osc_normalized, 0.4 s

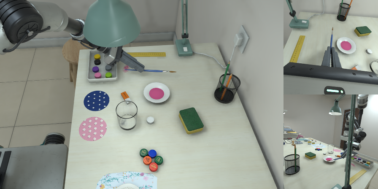R 620 380 67, 76 -14 -64, -17 -98 0, 5. Camera 561 -365 824, 5 62 -78, 100 -8 0

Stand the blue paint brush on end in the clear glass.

[-0.086, -0.031, 0.033, -0.112, 0.037, 0.057, 1.00]
